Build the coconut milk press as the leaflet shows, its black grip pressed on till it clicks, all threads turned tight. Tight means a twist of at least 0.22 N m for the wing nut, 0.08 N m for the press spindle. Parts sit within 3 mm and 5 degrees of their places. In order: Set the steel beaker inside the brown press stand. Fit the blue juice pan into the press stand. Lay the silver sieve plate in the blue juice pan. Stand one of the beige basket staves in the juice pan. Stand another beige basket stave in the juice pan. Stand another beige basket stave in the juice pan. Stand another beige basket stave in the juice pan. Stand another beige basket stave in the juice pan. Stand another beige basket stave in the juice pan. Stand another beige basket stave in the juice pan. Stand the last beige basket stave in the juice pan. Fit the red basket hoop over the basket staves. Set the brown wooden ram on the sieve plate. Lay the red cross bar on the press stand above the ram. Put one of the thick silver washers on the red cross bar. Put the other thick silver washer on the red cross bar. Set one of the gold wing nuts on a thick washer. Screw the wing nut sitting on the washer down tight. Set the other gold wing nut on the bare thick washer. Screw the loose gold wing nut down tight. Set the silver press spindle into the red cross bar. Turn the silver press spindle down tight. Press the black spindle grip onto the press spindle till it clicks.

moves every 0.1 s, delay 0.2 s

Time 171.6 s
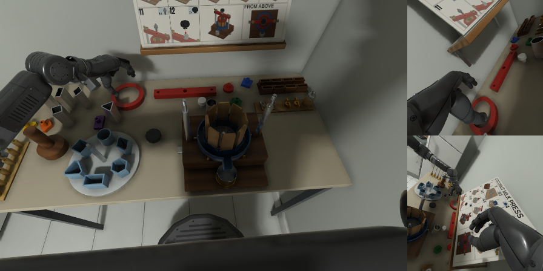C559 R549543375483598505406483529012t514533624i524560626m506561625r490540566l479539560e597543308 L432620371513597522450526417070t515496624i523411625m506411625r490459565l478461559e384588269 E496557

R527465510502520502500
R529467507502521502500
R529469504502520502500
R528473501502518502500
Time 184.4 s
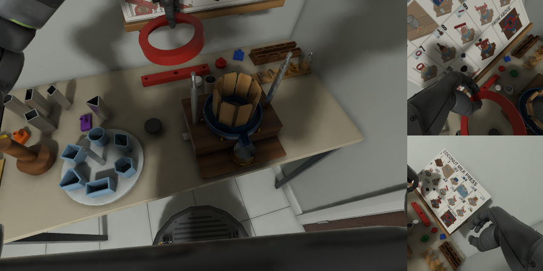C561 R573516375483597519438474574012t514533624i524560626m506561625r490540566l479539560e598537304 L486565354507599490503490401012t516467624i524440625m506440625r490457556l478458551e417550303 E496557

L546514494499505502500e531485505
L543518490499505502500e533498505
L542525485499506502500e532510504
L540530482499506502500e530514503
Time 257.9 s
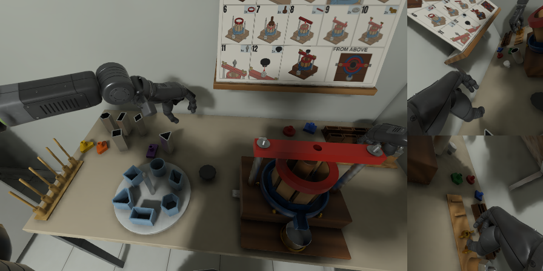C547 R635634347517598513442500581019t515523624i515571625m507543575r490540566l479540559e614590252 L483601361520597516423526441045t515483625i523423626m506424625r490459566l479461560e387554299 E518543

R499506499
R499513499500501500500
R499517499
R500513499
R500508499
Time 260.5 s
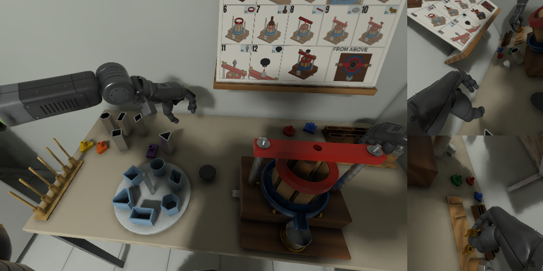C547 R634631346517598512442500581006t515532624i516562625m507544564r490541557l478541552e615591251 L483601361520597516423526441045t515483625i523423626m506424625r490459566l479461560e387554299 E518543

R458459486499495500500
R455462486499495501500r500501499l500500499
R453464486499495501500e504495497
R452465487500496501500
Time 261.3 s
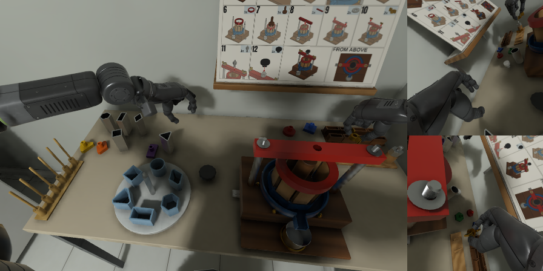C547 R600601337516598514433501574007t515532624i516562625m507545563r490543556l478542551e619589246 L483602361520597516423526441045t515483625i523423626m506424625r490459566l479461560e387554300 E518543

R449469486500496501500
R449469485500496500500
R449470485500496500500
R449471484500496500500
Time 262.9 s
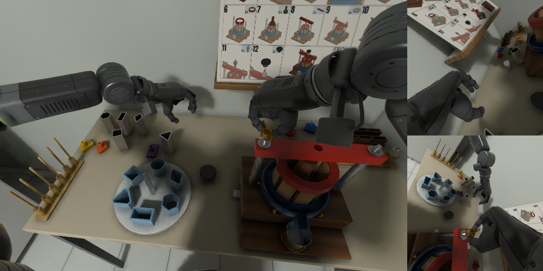C547 R531574316513598517419500559007t515532624i516562625m507545563r490543556l478542551e601575274 L483601361521597516424526441045t515483625i523423626m506424625r490459566l479461560e387554300 E518543

R501499499
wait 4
R502499499
hold
hold
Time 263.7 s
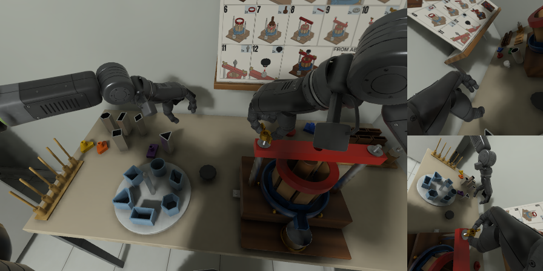C547 R531575316512598517419500559007t515532624i516562625m507545563r490543556l478542551e601576274 L483601361521597516424526441045t515483625i523423626m506424625r490459566l479461560e387554300 E518543

R500499498
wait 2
R501501498
R502503498501499499500
R502505498
R501505499
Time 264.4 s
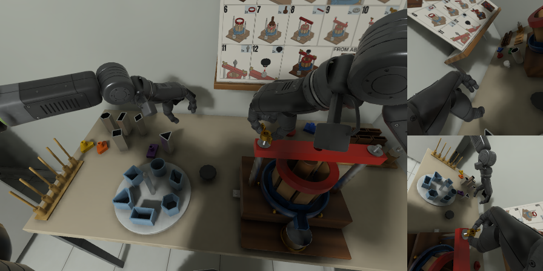C547 R531575316512598517419500559007t515532624i516562625m507545563r490543556l478542551e602577273 L483601361521597516424526441045t515483625i523423626m506424625r490459566l479461560e387554300 E518543

R501505499
R501505499
R501505498
R501505499
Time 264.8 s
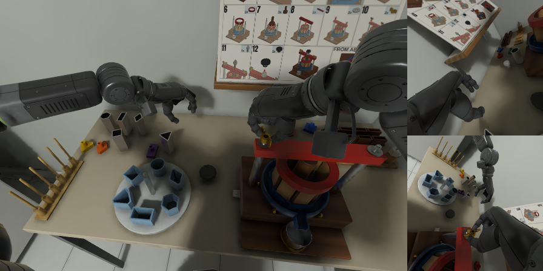C547 R532578316513598517419500559007t516532624i516562625m507545563r490543556l478542551e602578272 L483601361521597516424526441045t515483625i523423626m506424625r490459566l479461560e387554300 E518543

R501498499
R501498499
hold
hold
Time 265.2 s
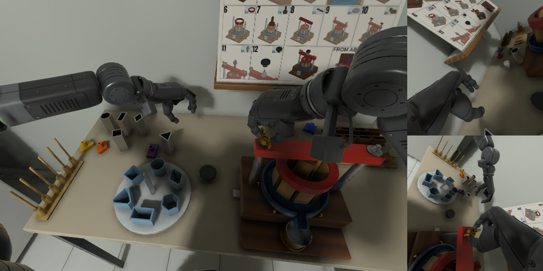C547 R532579316513598518419500559006t515532624i516562625m507545563r490543556l478542551e602579272 L483601361521597516424526441045t515483625i523423626m506424625r490459566l479461560e387554300 E518543

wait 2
Rt500506499i500494499
Rt500501500i500499500
Rt500499500i500501500
Rt500499500i500501500
Rt500498500i500502500
Rt500498500i500503500
Rt500497500
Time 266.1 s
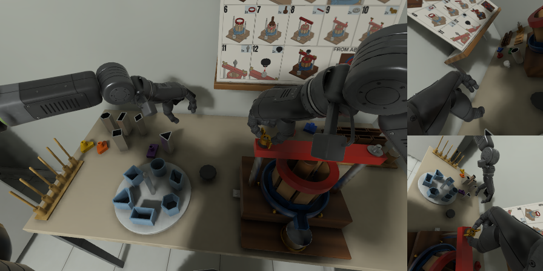C547 R532578316513598517419500559010t515530624i516564625m507545563r490543556l478542551e602579272 L483601361521597516424526441045t515483625i523423626m506424625r490459566l479461560e387554300 E518543

hold
Rt500497500m500499505r500500503l501498504
Ri500501500m500498507r500499504l500499503
R502498499499500501500t500496500i499504500m499499509r500498507l501498506
R505496501497500502500t500491500i499510500r500499504
R511495503496500503500t500491500m500500502r500500504l500500503
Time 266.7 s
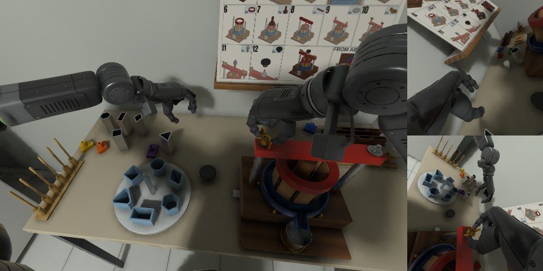C547 R532578316513598517419500559014t515526624i516566625m507543567r490542558l478540553e602579272 L483601361521597516424526441045t515483625i523423626m506424625r490459566l479461560e387554300 E518543

R517496501495500504500i500507500m500500502r500500502l500500502
R522498496495500504500r500500502
R522498488495500504500m500501502r500500502
R518499481495500504500r500500502l501500501
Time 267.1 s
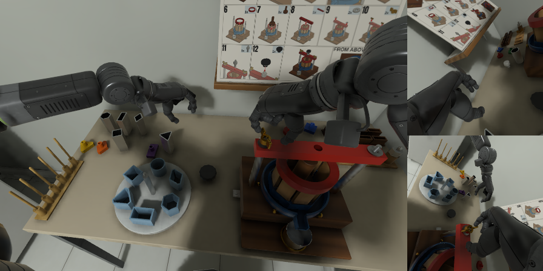C547 R535577316509599512419500558027t515518624i515577625m506543572r490541564l478540558e604579271 L483601361521597516424526441045t515483625i523423626m506424625r490459566l479461560e387554300 E518543

R508499476495500504500i500496500r500499501
R497499476495500504500i501494500r500499501
R486499481495500504500
R478499488495499503500i502496500
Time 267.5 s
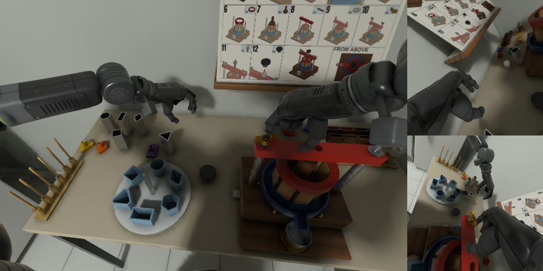C547 R541577311504600506419500559031t515516624i513581625m506544574r490541566l479539559e609581265 L483602361520597516423526441045t515483625i523423626m506424625r490459566l479461560e387554299 E518543

R477500501i502499500
R482500513i501502501
R491500521i501504501
R502500521i500506501
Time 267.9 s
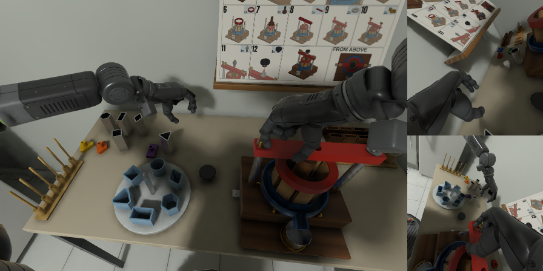C547 R535577307500600500419500559027t515516624i515572625m506544574r490540566l479539559e606581268 L483601361520597516424526441045t515483625i523423626m506424625r490459566l479461560e387554300 E518543

R513500517i499506500
R521499509i498505500
R524499499i498504500
R521499489i498500500
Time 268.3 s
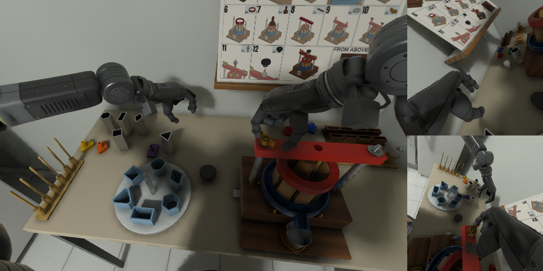C547 R535577314500600499419501559028t515517624i517576626m506544574r490540566l479539559e604580270 L483602361521597516424526441045t515483625i523423626m506424625r490459566l479461560e388554300 E518543

R514500480
R504499477500500500500i499495499
R493499478i501493499
R482499483i502492499
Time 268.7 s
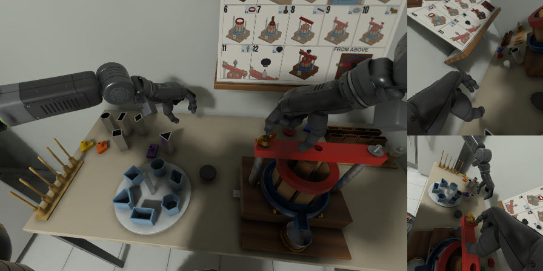C547 R542577312500600500419500559033t515516624i514584626m506544574r490540566l479539559e609581265 L483602361521597516423526441045t515483625i523423626m506424625r490459566l479461560e387554299 E518543

R476500492i502496500
R477500503
R483500515
R493500521
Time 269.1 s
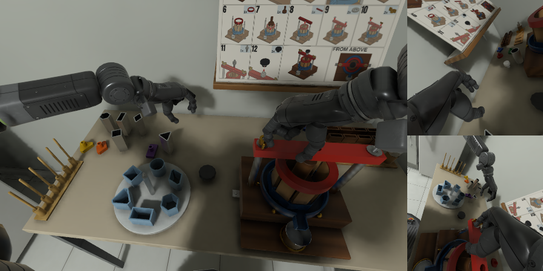C547 R537577306500600500419500559028t515516624i514574624m506544574r490540566l479539559e608581266 L483601361520597516423526441045t515483625i523423626m506424625r490459566l479461560e387554300 E518543

R504500521i500505501
R515500516i499505501
R522500507i499505501
R524500497i499503500
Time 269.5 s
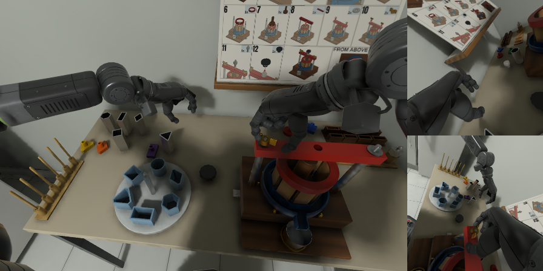C547 R534578313500600499419500558027t515516624i516574625m506544574r490540566l479539559e604580270 L483601361521597516424526441045t515483625i523423626m506424625r490459566l479461560e388554300 E518543

R520499487i499500500
R512499480i499497500
R501499477i499494500
R491499478i500492500
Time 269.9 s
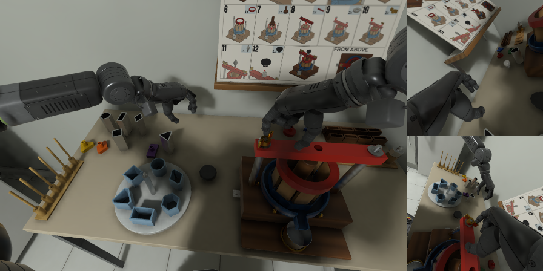C547 R541578313500600499419500559032t515517624i515583626m506544574r490540566l479539559e608581266 L483602361521597516423526441045t515483625i523423626m506424625r490459566l479461560e387554300 E518543

R481499483i502492500
R476500493
R477500505i502500500
R484500515
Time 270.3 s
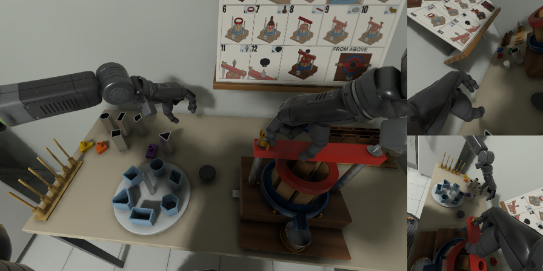C547 R539578306500600500420500559028t515516624i514576626m506544574r490540566l479539559e609581265 L482601361520597516423526441045t515483625i523423626m506424625r490459566l479461560e387554299 E518543

R496500521i501505500
R507500521i500506500
R517500515i499506500
R522499506
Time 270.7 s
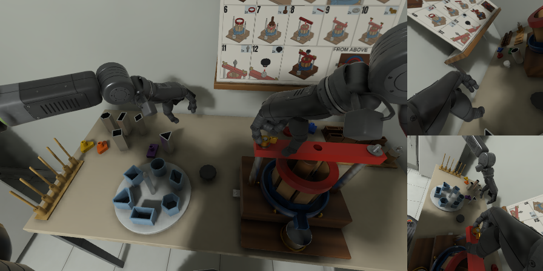C547 R533578311500600499419500559027t515517624i516573625m506544574r490540566l479539559e605580270 L483601361521597516424526441045t515483625i523423626m506424625r490459566l479461560e387554300 E518543

R524499494i499502500
R519499485i499499500
R510500478i499497500
R499500477i499494499
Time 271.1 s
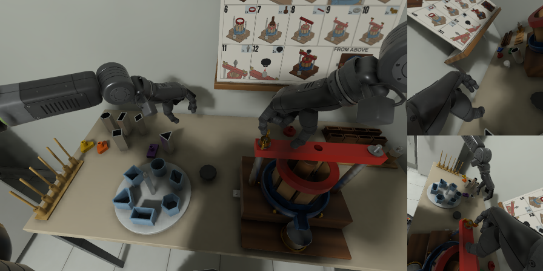C547 R540578314500600499419500559031t515517624i516582625m506544574r490540566l479539559e607580267 L483602361521597516424526441045t515483625i523423626m506424625r490459566l479461560e387554300 E518543

R488499479i500492499
R479499485i502493500
R476499496i502496500
R479500508i502500501
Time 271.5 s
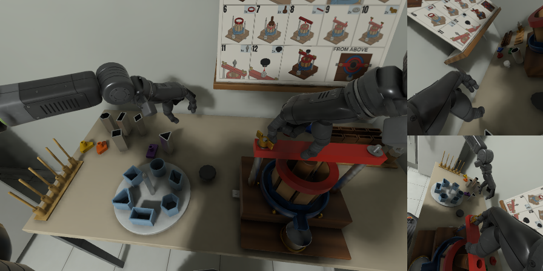C547 R540578307500600500420500560030t515516624i513579625m506544574r490540566l479539559e610581264 L483601361520597516423526441045t515483625i523423626m506424625r490459566l479461560e387554299 E518543

R487501517
R496500521i500505501
R504500518i499506501
R508500513i499506500
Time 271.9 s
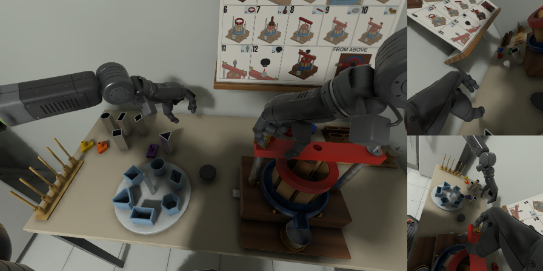C547 R533578310500600499419500559026t515516624i516571625m506544574r490540566l479539559e605580269 L483601361521597516424526441045t515483625i523423626m506424625r490459566l479461560e387554300 E518543

Ri499505500
Ri499503500
hold
Ri499500500
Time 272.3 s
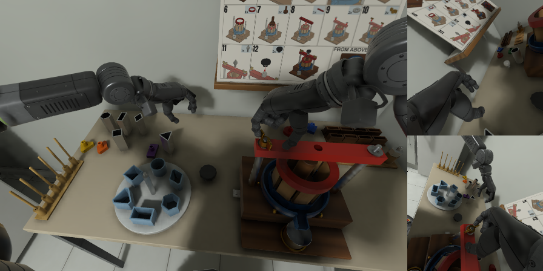C547 R535578315500600499419500558029t515517624i516578625m506544574r490540566l479539559e605580270 L483602361521597516424526441045t515483625i523423626m506424625r490459566l479461560e387554300 E518543

R501499499i499500500
R503499500i499499500
R505499501
R506499502i499498500
R507499502
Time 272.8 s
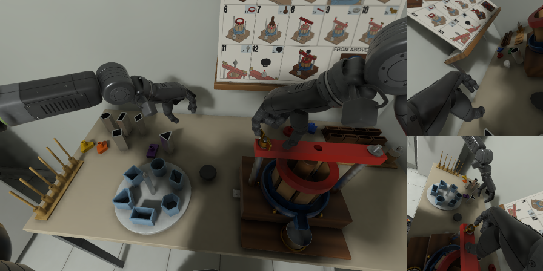C547 R535578315500600499419500559030t515516624i515580626m506544574r490540566l479539559e605580270 L483601361521597516424526441045t515483625i523423626m506424625r490459566l479461560e387554300 E518543

R508499501i499497499
R508499500
R508499499i499497499
R508499498i499496500
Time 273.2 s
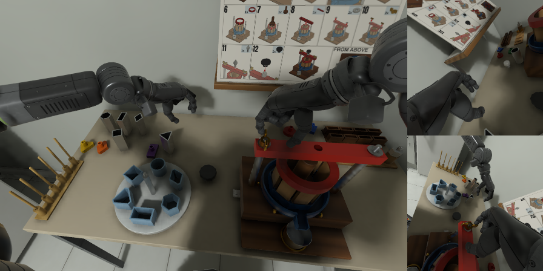C547 R537578316500600499419500559030t515516624i515579625m506544574r490540566l479539559e606580269 L483601361521597516424526441045t515483625i523423626m506424625r490459566l479461560e387554300 E518543

R508499497
R508499496i499494500
R508499495i500493500
R508499495i500491499
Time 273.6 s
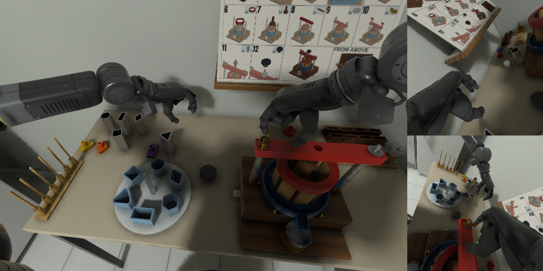C547 R540578316500600500419500558031t515516624i514581625m506544574r490540566l479539559e607580268 L483601361521597516424526441045t515483625i523423626m506424625r490459566l479461560e388554300 E518543

R508499494
R507500493i501488499
R507500492i501486499
R507499492i501484499e501503497
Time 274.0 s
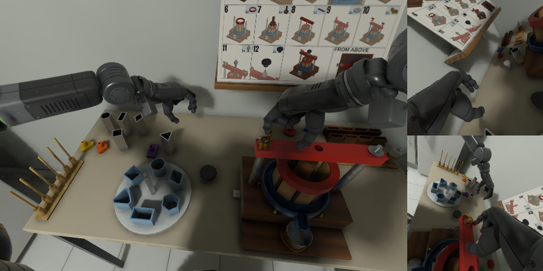C547 R542578314500600500419500558033t515516624i514584625m506544574r490540566l479539559e609580266 L483602361521597516424526441045t515483625i523423626m506424625r490459566l479461560e388554299 E518543

R506499490i502482499
R505499490i503479498
R505500489i503476498
R504499488i504474498
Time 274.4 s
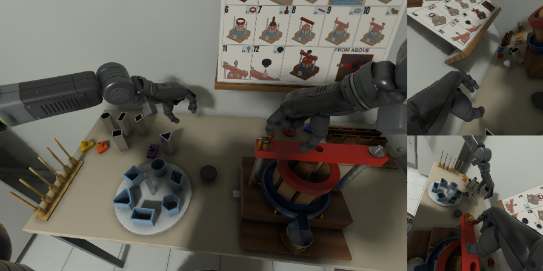C547 R543578312499600500419500559034t515516624i512587625m506544574r490540566l479539559e610581264 L483602361521597516424526441045t515483625i523423626m506424625r490459566l479461560e388554299 E518543

R502499487i505472497
R501499498500500500500i505470497
Ri506468496
Ri506468495
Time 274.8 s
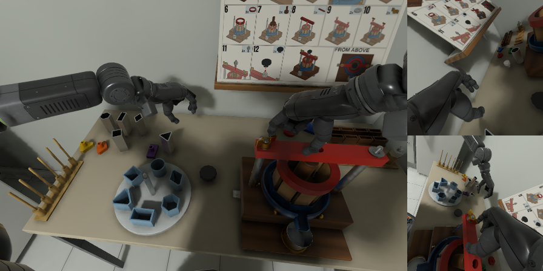C547 R543578310499600500420499560034t515516624i512587625m506544574r490540566l479539559e610582263 L483602360521597515423526441045t515483625i523423626m506424625r490459566l479461560e388554298 E518543

Ri504470494
Ri504470494
Ri504470493
Ri504469493 E499500
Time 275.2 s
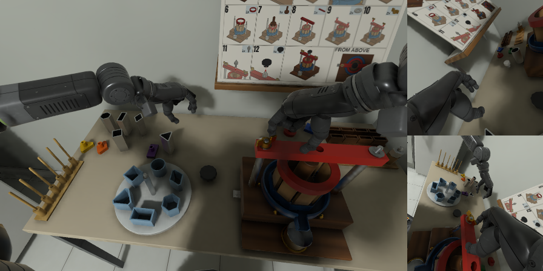C547 R543578312499600500420499560031t515516624i514582626m506544574r490540566l479539559e610582263 L483602360521597516424526441045t515483625i523423626m506424625r490459566l479461560e388554299 E518543

Ri505469493 E484500
Ri505468492 E455500
E422500
Ri504467492 E400500
E399500
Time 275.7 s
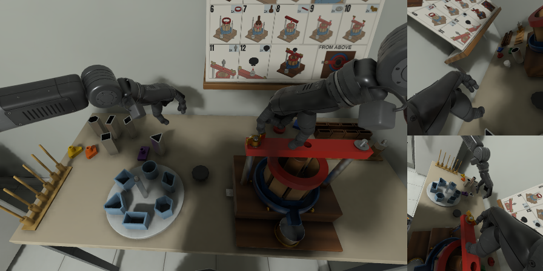C547 R535578316499600500415499553031t515517624i515581625m506544574r490540566l479539559e606582273 L471602358519597517429526434045t515483625i523423626m506424625r490459566l479461560e382554288 E512543

E420500
Ri504467491
hold
hold
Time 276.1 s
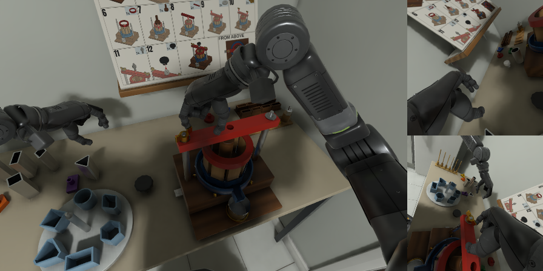C547 R499578322499600500401499517031t515517624i515580625m506544574r490540566l479539559e581582310 L424602337511597523459526412045t515483625i523423626m506424625r490459566l479461560e368554238 E490543

hold
hold
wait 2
R504493497500497499500
R501488499500496498500t500502500i502483498
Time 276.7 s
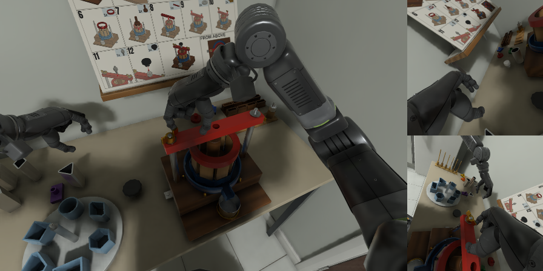C547 R494578322499600500401499512030t515517624i515580625m506544574r490540566l479539559e577582313 L419602333510597524464526410045t515483625i523423626m506424625r490459566l479461560e367554232 E487543

R501483500501497499500t500504500i500496500
R505482501502500500500t500504500i500501500
R510491509504502500500t500504500i500503500
R514503521505503499500t500499500i500499500
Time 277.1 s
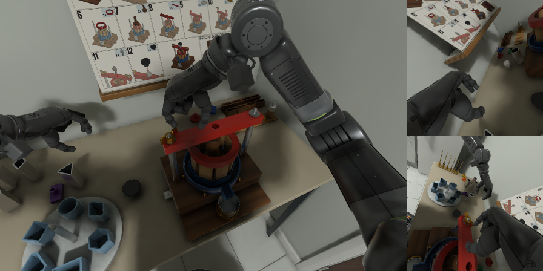C547 R493574323501600501400500510025t515519624i516575625m506544574r490540566l479539559e574579315 L418601333510597524464526411045t515483625i523423626m506424625r490459566l479461560e367554232 E487543

R520512533506503499500t500503499i500493499m500500499r500500499
R526516540506504499500t500501500i500498500m500499500r500501500
R531519542506504500500t500503500i500496500r500501500
R533522542505504499500t500501500i500499500r500500501
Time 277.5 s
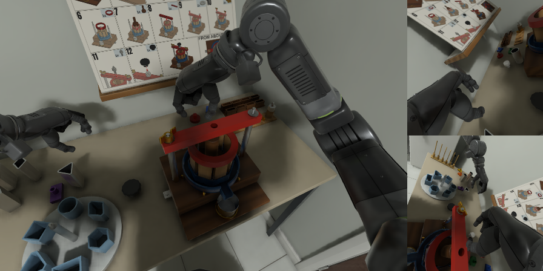C547 R499576333502600507401501514022t515521624i515573625m506544574r490540566l479539559e577578315 L418602334510597524464526410045t515483625i523423626m506424625r490459566l479461560e366554233 E487543

R534525541505504499500t500505499i500493499m500500498r500500499l500500499
R534526541505504499500t500501500i500498500m500501500r500499500l500500501
R535528539506504499500t500502500i500498500m500501500r500500499l500499500
R535529538506504499500t500498501i500501501r500500501l500500501
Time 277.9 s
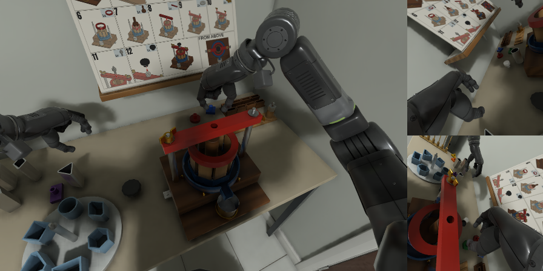C547 R511585350503599514402501519017t515525624i515570625m506543573r490540566l479539559e586582310 L418602334510597524464526410045t515483625i523423626m506424625r490459566l479461560e366554233 E487543

R536530537506505499500t500502500i500498500r500500499
R536530537505504499500t500499500i499500500r500500501
R536531536505504498500t500499500
R537533535505504498500
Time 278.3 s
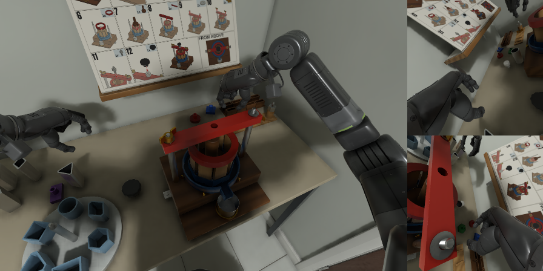C547 R525597365506598521403500525017t515525624i516570625m506544574r490540566l478539560e594585305 L418602334510597524464526410045t515483625i523423626m506424625r490459566l479461560e366554233 E487543

R537533534505504498500
R537533533506504499500
R537533533506504499500
R538534532506504498500
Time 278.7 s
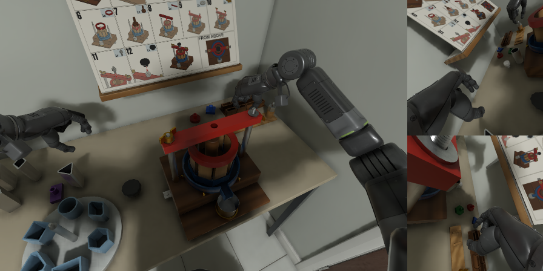C547 R539610380509596526405501530018t515524624i515570625m507544574r490540567l478539560e597588301 L418602334510597524464526410045t515483625i523423626m506424625r490459566l479461560e366554233 E487543

R537533531505504498500
R536533530506504498500
R532529526506504498500
R527525521505504498500
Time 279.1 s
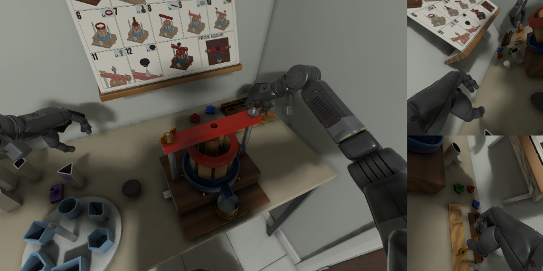C547 R554624393512594532406500535018t515524624i515570625m507544574r490540567l478539560e597591300 L418602334510597524464526410045t515483625i523423626m506424625r490459566l479461560e366554233 E487543

R520517515r500500499
R513511510502502499500
R506504505
hold
